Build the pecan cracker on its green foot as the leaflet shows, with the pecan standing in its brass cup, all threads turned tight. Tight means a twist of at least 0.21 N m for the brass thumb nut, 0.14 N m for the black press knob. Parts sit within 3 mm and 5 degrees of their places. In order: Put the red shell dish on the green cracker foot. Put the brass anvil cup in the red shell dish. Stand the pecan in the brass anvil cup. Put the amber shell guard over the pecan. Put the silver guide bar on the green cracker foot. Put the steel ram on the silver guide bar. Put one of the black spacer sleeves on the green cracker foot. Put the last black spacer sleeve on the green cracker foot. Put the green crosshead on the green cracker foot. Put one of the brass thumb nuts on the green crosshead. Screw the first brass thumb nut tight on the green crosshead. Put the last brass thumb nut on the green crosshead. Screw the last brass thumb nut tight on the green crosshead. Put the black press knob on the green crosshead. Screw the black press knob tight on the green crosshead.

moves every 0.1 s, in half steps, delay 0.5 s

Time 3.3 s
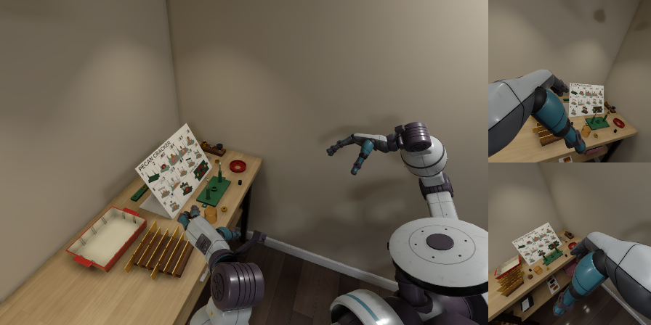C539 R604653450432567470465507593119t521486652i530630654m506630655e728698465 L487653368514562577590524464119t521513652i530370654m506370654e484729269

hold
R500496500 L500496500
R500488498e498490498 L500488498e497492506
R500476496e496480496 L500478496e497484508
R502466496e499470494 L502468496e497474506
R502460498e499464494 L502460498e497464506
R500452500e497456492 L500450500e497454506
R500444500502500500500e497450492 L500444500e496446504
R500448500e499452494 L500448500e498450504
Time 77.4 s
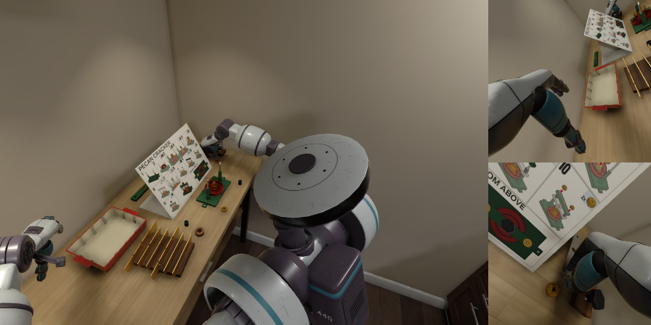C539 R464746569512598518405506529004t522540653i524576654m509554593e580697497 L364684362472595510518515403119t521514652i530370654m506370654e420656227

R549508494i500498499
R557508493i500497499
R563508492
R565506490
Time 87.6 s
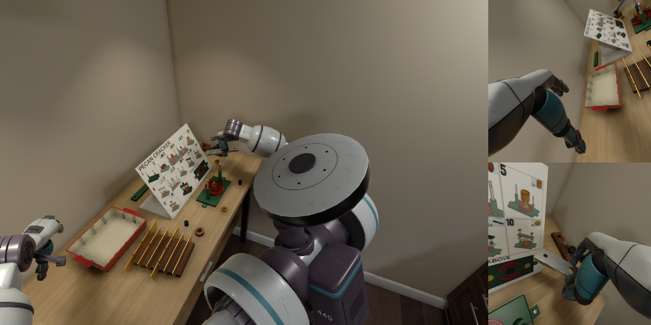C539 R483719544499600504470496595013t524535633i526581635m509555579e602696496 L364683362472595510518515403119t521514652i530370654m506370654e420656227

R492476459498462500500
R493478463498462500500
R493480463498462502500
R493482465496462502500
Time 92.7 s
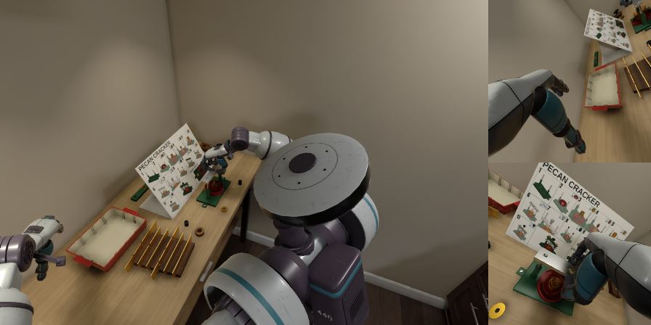C539 R474718500498600499407498538013t525535633i526581635m509556579e611695494 L364684362472595510518515403119t521514652i530370654m506370654e420655227

R502504502
R500504500
R500504500
hold
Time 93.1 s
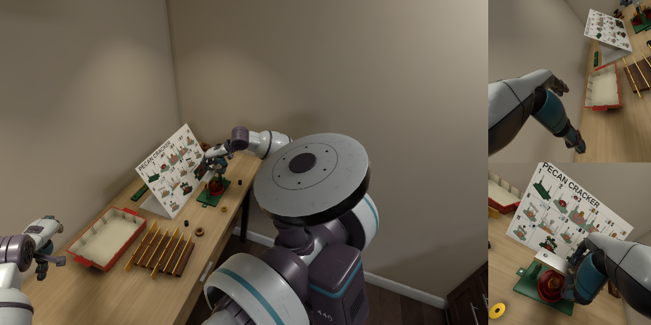C539 R474718500498600500407498538013t525535633i526581635m509556579e611695494 L364683362472595510518515403119t521514652i530370654m506370654e420655227

R500500500
hold
hold
R500508500498500502500
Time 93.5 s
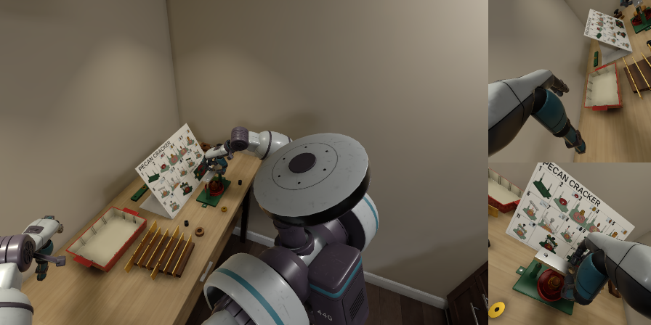C539 R475719501499600500407499538013t525535633i526581635m509556579e611695494 L364684362472595510518515403119t521514652i530370654m506370654e420655227

R500518500496500502500
R500524502
R500526500
R500530500
R500528500
R500524500
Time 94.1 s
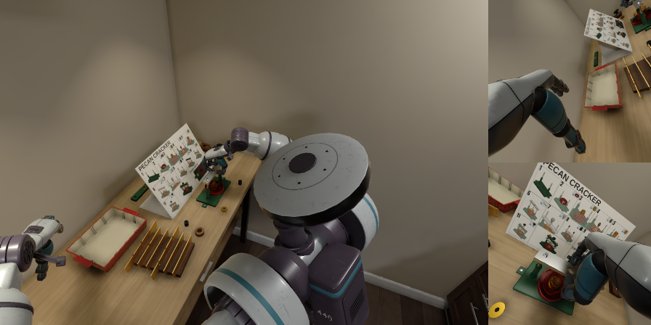C539 R474720501499600500407499538013t525535633i526581635m509556579e611695494 L364683362472595510518515403119t521514652i530370654m506370654e420655227

R502520500
R500516500
R500510500
hold
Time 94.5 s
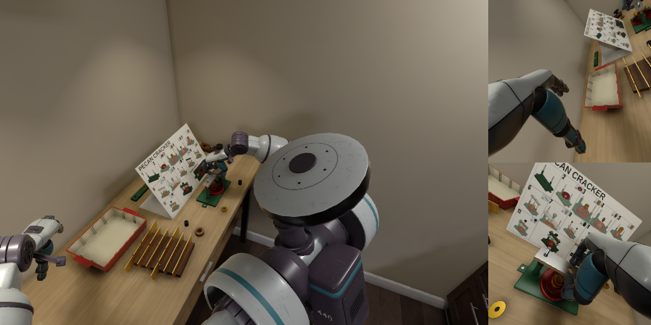C539 R475726501498600498407499538013t525535633i526581635m509556579e612697493 L364683362472595510518515403119t521514652i530370654m506370654e420655227

hold
hold
R500500500t501507498i501494498
Rt500499500i500499500
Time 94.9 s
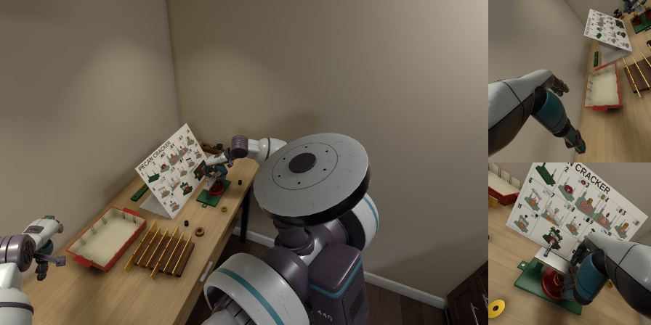C539 R475731501498600498407499538013t525535633i526581635m509556579e613699492 L364683362472595510518515403119t521514652i530370654m506370654e420655227

Ri500501500
R500500500
Rt500499500i500501500
Ri500501500
Rt500495500i499505499m500500501
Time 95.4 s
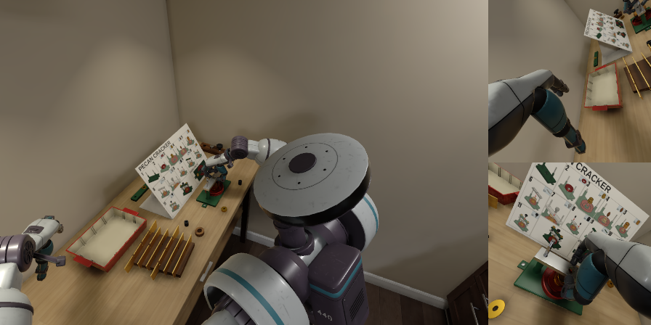C539 R475732501498600498407499538014t525535633i526581635m509556579e613699492 L364684362472595510518515403119t521514652i530370654m506370654e420655227

Rt500493500i499506499m500499506
Rt500495500i499504500m500500507
Rt499499499m500500507
Rm500500507
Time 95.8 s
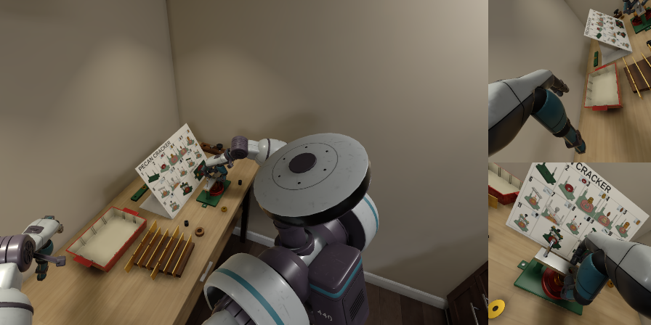C539 R475732501498600498407499538016t525533634i526583636m509556579e613699492 L364683362472595510518515403119t521514652i530370654m506370654e420655227

Rt499502500m500499506
Rm500499505
hold
hold
